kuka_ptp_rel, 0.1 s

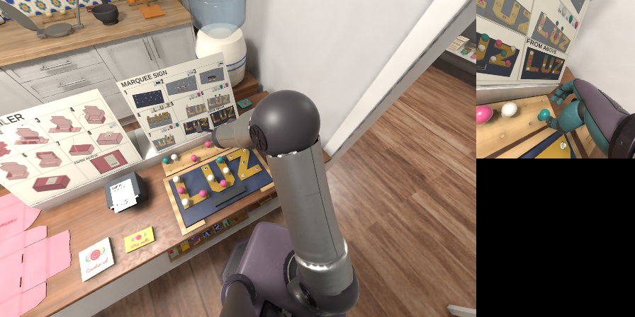R joints -57 43 1 98 92 -34 -57, 456 434 72, 21 4 -98, 96 17 21, 32, tips 15 23 124, 24 71 125, 6 70 125, -10 40 66, -22 39 60. Torso joints 688. Base. Camera 2 186 718, 46 22 -86, 44 -90 0

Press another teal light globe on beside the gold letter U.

PTP_REL {A1 -0.47, A2 0.96, A3 -0.65, A4 -0.16, A5 -0.91, A6 0.35, A7 1.47}
GRIP(32.2)
